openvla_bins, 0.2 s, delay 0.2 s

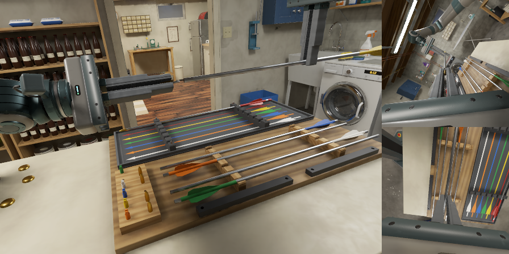R 285 -163 518, 8 91 42, -35 -37 86, 8. L -49 -85 417, 93 -20 29, 27 94 -21, 7. Base. Camera 373, -7 -91 -42

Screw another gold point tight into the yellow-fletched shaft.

128 128 128 128 128 128 0 133 127 129 128 128 128 1 128 128 128
